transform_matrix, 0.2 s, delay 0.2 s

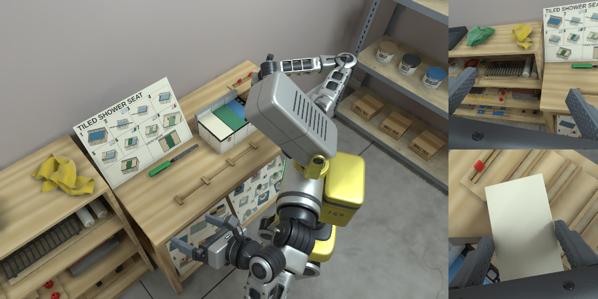R 271 -527 167, 14 -48 -86, -96 -29 0, 74. L 297 304 430, 89 -28 -37, -42 -81 -41, 110. Base. Camera 143 596 1196, 15 -57 -80, -96 -26 0
right matrix: 0.247 -0.958 0.142 0.271 -0.827 -0.285 -0.484 -0.527 0.504 0.002 -0.864 0.167; gripper: 0.074
left matrix: 0.186 -0.421 0.888 0.297 -0.515 -0.811 -0.277 0.304 0.837 -0.406 -0.368 0.430; gripper: 0.110
base: 0.000 0.000 0.000

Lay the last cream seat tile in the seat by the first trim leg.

right matrix: 0.483 -0.831 0.276 0.301 -0.720 -0.556 -0.415 -0.478 0.499 0.002 -0.867 0.166; gripper: 0.064
